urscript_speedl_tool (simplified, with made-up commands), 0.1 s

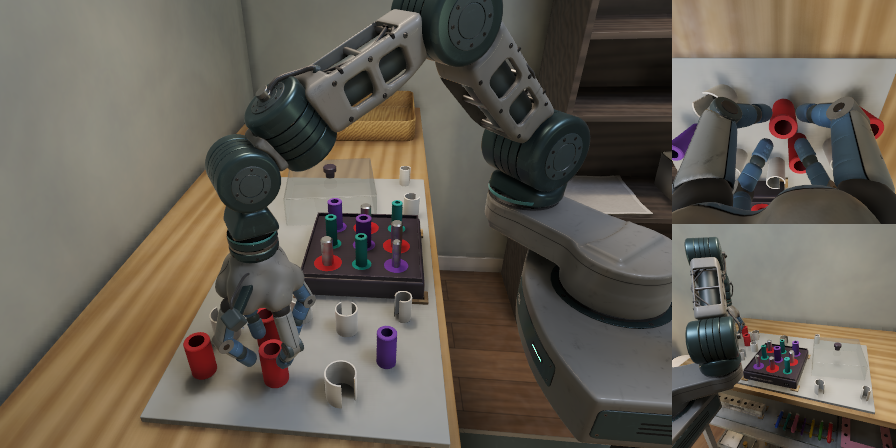R -111 466 448, 0 100 0, -62 0 79, 47, tips 0 -33 158, 33 0 158, 0 33 158, -34 0 157. Base. Camera 552, -2 52 85, 100 4 0

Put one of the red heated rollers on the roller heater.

speedl(in_tool([-0.004, 0.008, 0.051, 0.00, 0.00, 0.00]), a=5)
rq_move(195)
set_thumb([0.000, 0.031, 0.000])
set_index([-0.038, 0.000, 0.000])
set_middle([0.000, -0.037, 0.000])
set_ring([0.031, 0.000, 0.000])
set_base([0.000, 0.000, 0.00])
